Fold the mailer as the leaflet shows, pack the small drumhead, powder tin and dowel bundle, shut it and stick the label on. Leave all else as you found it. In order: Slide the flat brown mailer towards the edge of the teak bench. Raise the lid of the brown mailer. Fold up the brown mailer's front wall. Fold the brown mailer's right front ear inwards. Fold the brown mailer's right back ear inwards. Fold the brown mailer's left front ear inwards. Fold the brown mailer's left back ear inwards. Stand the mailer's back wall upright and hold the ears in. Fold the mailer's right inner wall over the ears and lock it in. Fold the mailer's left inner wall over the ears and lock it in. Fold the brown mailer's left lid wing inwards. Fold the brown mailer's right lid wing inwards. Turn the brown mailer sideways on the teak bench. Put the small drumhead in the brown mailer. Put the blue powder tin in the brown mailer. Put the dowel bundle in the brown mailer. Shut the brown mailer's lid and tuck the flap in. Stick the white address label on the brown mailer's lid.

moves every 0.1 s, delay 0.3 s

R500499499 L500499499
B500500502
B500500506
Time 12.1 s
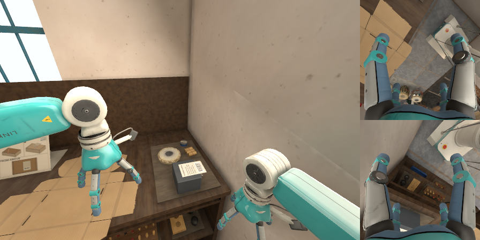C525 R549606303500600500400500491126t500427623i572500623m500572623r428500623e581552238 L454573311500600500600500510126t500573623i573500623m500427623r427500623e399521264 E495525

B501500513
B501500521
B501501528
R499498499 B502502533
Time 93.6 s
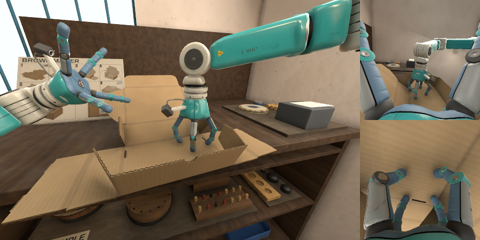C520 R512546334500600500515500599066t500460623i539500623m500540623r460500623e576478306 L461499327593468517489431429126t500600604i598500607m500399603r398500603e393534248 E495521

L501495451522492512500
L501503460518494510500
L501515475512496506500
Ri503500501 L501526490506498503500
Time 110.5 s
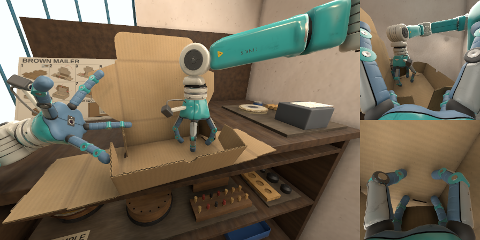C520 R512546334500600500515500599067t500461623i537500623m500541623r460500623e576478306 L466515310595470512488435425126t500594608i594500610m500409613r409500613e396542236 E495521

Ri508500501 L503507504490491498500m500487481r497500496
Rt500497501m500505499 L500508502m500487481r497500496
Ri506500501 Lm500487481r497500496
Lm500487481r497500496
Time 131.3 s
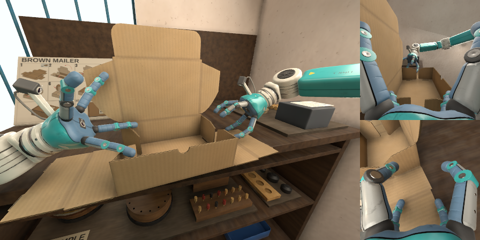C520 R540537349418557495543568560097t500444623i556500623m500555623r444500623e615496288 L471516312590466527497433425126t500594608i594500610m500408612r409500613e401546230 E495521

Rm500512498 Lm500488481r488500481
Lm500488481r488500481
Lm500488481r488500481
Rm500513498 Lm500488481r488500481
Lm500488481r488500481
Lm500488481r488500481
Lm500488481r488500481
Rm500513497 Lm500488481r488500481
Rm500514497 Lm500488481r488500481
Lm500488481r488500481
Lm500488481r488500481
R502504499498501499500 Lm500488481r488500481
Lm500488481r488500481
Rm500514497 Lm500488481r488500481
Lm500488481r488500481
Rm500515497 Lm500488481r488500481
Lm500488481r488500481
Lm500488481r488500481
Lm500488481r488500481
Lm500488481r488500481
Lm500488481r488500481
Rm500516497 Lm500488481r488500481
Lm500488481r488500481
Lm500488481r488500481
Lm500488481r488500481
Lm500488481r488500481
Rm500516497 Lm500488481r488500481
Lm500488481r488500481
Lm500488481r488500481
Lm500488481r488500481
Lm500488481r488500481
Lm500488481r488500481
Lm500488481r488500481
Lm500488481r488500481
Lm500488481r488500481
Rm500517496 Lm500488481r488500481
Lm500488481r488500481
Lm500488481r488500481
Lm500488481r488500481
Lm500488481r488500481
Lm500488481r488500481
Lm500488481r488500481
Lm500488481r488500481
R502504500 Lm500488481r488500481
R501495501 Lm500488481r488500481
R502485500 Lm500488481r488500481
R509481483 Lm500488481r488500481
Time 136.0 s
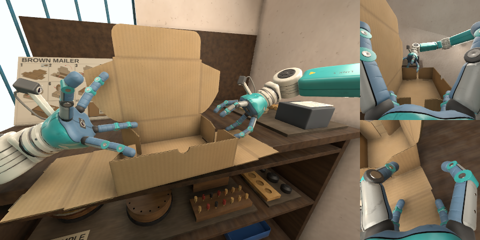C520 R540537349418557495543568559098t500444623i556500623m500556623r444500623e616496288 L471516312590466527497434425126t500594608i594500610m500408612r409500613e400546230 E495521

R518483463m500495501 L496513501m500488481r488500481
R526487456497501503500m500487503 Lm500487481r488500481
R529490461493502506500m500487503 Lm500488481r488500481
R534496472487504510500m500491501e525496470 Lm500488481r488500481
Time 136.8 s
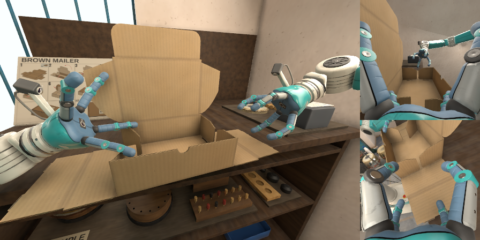C520 R554529330414550493540577550101t500444623i556500623m500558623r444500623e634490272 L471516312590466527497434425126t500594608i594500610m500409613r409500613e401546230 E495521

R535508489478507518500 Lm500487481r488500481
R520523493484505512500 Lm500487481r488500481
R504538497492502506500 Lm500488481r488500481
R490530501 Lm500488481r488500481
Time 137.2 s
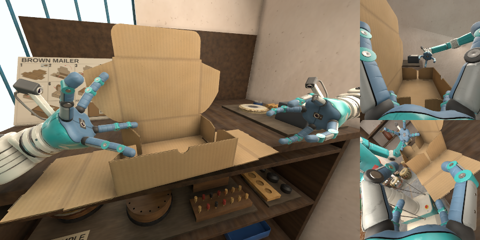C520 R572529324403522491520597516099t500444623i556500623m500557623r444500623e638496263 L471516312590466527497434425126t500594608i594500610m500409613r409500613e401546230 E495521

R483511503 Lm500487481r488500481
R480500503 Lm500487481r488500481
R480498503 Lm500487481r488500481
R480499504e496501505 Lm500487481r488500481
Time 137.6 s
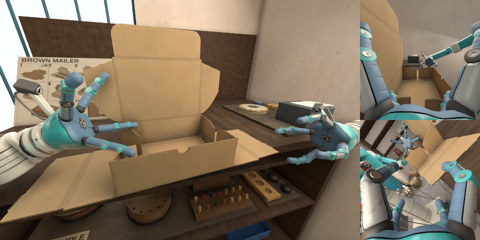C520 R575541323401508493508600501099t500444623i556500623m500556623r444500623e635506262 L471516312590466527497434425126t500594608i594500610m500409613r409500613e400546230 E495521

R481499504e496500506 Lm500487481r488500481
R488499502 Lm500487481r488500481
R495499501 Lm500487481r488500481
Lm500487481r488500481
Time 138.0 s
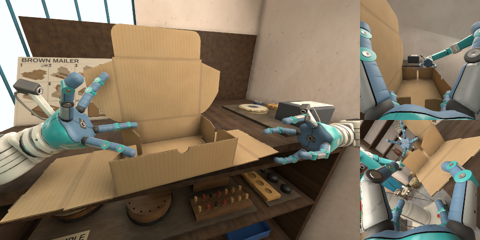C520 R566541324401509493509600501099t500444623i556500623m500556623r444500623e633507264 L471516312590466527497434425126t500594608i594500610m500409613r409500613e401546230 E495521

Lm500487481r488500481
Lm500487481r488500481
Lm500487481r488500481
Lm500487481r488500481
Lm500487481r488500481
Lm500487481r488500481
Lm500487481r488500481
R497496503 Lm500487481r488500481
R493490507 Lm500487481r488500481
R492488508 Lm500487481r488500481
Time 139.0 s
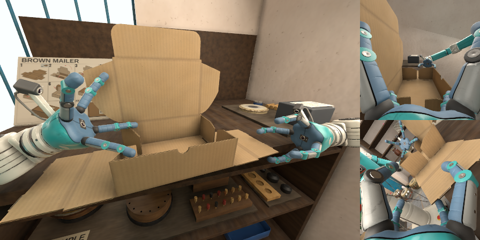C520 R564541324401509493509600501099t500444623i556500623m500556623r444500623e633507264 L471516312590466527497434425126t500594608i594500610m500409613r409500613e401546230 E495521

R495491505 Lm500487481r488500481
R498491502 Lm500487481r488500481
R498486502500500501500 Lm500487481r488500481
R496483504500500502500 Lm500487481r488500481
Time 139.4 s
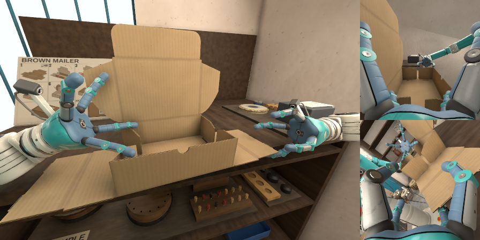C520 R562537327401509493509600501099t500444623i556500623m500556623r444500623e632506266 L471516312590466527497434425126t500594608i594500610m500409613r409500613e401546230 E495521

R494482509500500502500 Lm500487481r488500481
R491481513500500502500m500499501 Lm500487481r488500481
R488479515499500502500 Lm500487481r488500481
R485475514499500502500 Lm500487481r488500481
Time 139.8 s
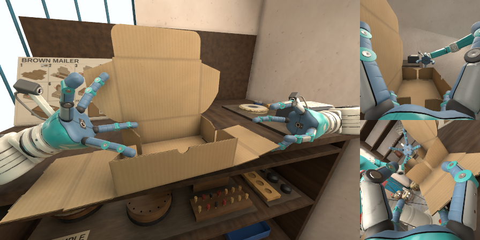C520 R561532328401507493507600501099t500444623i556500623m500557623r444500623e633504266 L471516312590466527497434425126t500594608i594500610m500409613r409500613e401546230 E495521

R481472513500500503500m500496500 Lm500488481r488500481
R477472512500498504500 Lm500488481r487500481
R474473511500493504500 L497512500m500488481r487500481
R473476508500489503500m500496501 Lm500488482r487500481
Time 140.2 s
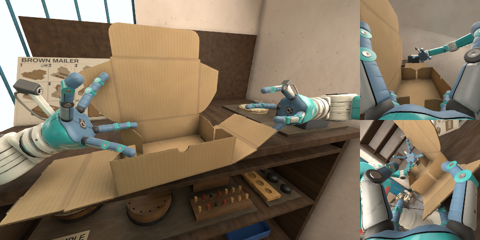C520 R555521334400503493503600500101t500444623i556500623m500559623r444500623e630502272 L471516312590466527497433425126t500594608i594500610m500408612r409500613e400546230 E495521

R471479503499488503500e477495525 Lm500488482r487500481
R471485499499488503500 Lm500488482r487500481
R472491497499489503500 Lm500488482r487500481
R473497497499492503500 Lm500488482r487500481
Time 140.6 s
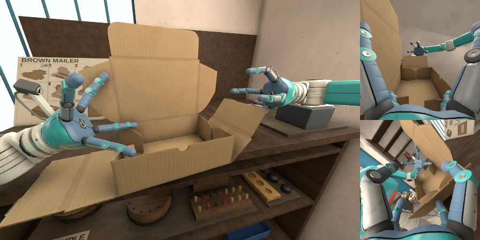C520 R543510337402498479498600500098t500444623i556500623m500556623r444500623e621501282 L471516312590466527497433425126t500594608i594500610m500408612r409500613e400546230 E495521

R474500497 Lm500488482r487500481
R477501496500499502500 Lm500488482r487500481
R481500495m500501500 Lm500488482r487500481
R487500496 Lm500488482r487500481
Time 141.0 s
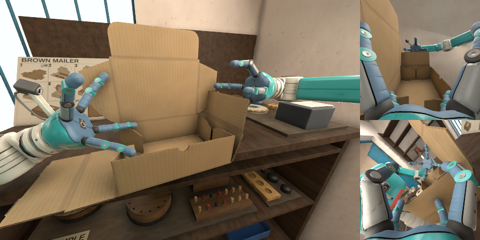C520 R532508335406494468494600498096t500444623i556500623m500554624r444500623e612502288 L471516312590466527497433425126t500594608i594500610m500408612r409500613e400546230 E495521

Rm500502500 Lm500488482r487500481
Lm500488482r487500481
Rm500503499 Lm500488482r487500481
Lm500488482r487500481
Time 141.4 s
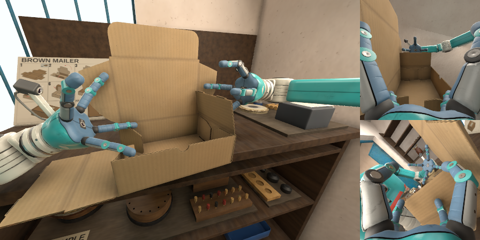C520 R527508334406493467493600498096t500444623i556500623m500554624r444500623e611504288 L471516312590466527497433425126t500594608i594500610m500408612r409500613e400546230 E495521

Rm500504499 Lm500488482r487500481
Lm500488482r487500481
Rm500505500 Lm500488482r487500481
R501503501503502501500 Lm500488482r487500481
